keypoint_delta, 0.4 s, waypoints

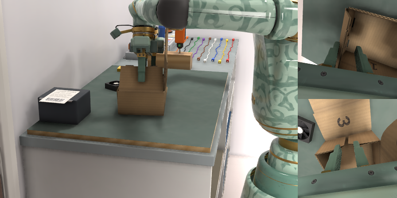R -4 386 1470, -1 100 0, 100 1 -9, 28. L -18 354 1278, -1 95 -30, 8 30 95, 35. Base. Camera 478, 0 31 95, 100 -1 0

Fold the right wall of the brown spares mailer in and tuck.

R499510501498501502507500501 L500510504504497578502523544 B500500500
